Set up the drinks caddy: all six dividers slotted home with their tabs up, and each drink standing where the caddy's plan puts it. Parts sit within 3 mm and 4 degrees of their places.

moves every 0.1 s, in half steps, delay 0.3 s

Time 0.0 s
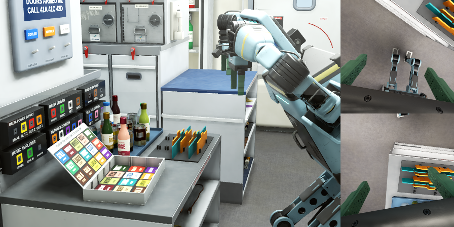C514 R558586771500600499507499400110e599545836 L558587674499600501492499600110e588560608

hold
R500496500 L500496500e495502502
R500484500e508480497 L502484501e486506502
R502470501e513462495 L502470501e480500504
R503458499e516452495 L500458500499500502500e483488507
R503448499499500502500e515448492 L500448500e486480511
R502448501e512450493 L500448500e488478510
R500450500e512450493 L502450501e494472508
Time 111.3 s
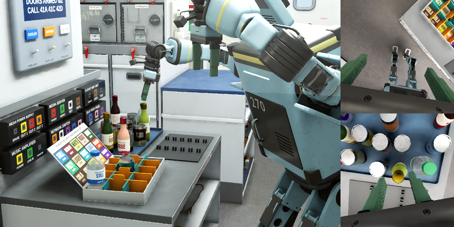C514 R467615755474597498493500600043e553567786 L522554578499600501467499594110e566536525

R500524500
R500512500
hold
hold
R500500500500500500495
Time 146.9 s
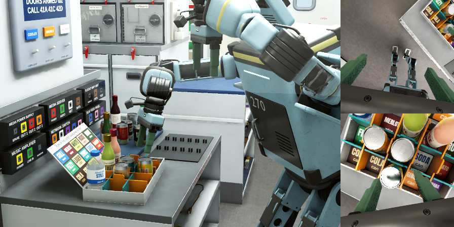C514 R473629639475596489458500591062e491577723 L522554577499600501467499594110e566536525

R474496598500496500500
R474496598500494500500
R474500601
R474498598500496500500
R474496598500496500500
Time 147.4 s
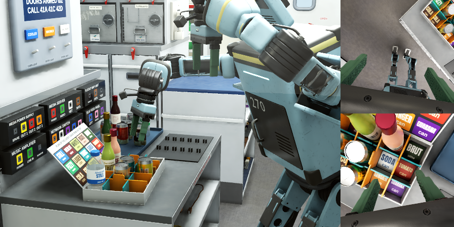C514 R465628667477596488454500589068e500575748 L522554578499600501467499594110e566536525

R474498598501496498500e551484559
R474498598501496498500
R472496598500496500500
R471498599500496500500
R474498598500496500500
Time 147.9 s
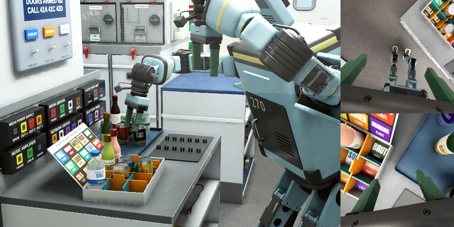C514 R458627695478597487450500587068e514572765 L522554578499600501467499594110e566536525

R474498598500496500500
R474496598500496500500
R474496598500496500500
R473498596500496500500
R474498588500496500500
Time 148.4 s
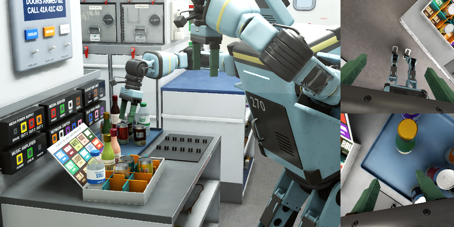C514 R450626723478597485447501585068e525570774 L522554578499600501467499594110e566536525

R481504569500496500500
R489514539
R496514518
R497508505502500501500
R499502502
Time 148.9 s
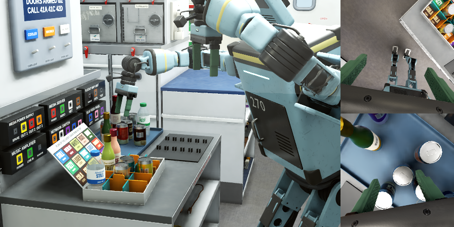C514 R445627743479597484444501583068e529570776 L522554578499600501467499594110e566536525

hold
hold
R501512498
R501526498
R500544500
R500556500
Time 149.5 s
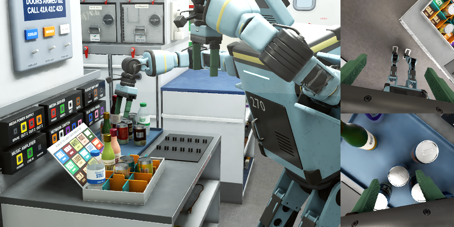C514 R444629744479597485444501583068e529570776 L522554578499600501467499594110e566536525

R498548499
R498534499
R500516500
hold
hold
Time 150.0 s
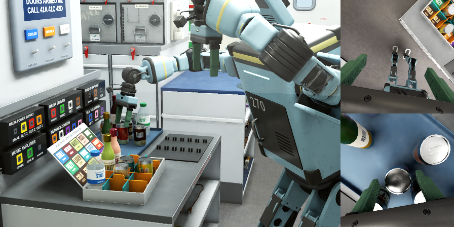C514 R444640744479597485444501583068e528572776 L522554578499600501467499594110e566536525

R500500500500500500495
hold
R500500500500500500495
hold
R500500500500500500495
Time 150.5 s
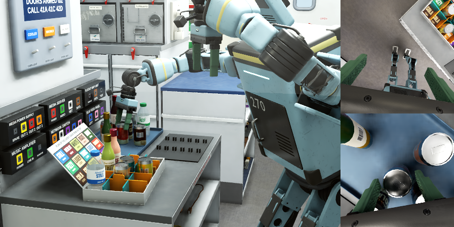C514 R444642744479597485444501583063e527573775 L522554578499600501467499594110e566536525

hold
R500500500500500500495
hold
hold
hold
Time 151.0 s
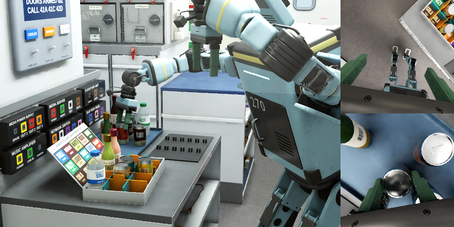C514 R444642744479597485444500583052e528573775 L522554578499600501467499594110e566536525

R500500500500500500495
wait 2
R500486500
R501470498
R503450490
R508440475
R516452445
R521470417e487492494
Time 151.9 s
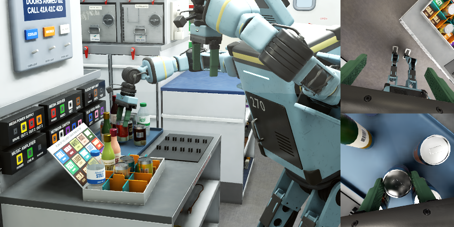C514 R444638744479597485444501583051e528572776 L522554578499600501467499594110e566536525

R526480403e481494488
R526480403e475500483
R527482404e473498482
R527482404e467500477
R526480403
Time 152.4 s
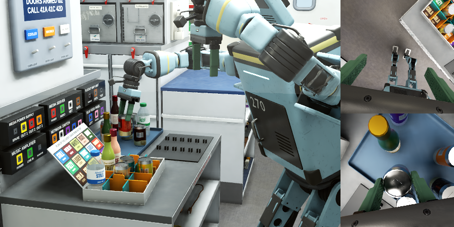C514 R450627722479597485444500583051e525570774 L522554578499600501467499594110e566535525

R526480403
R527480404
R527480404500498500500
R526480403
R525480405
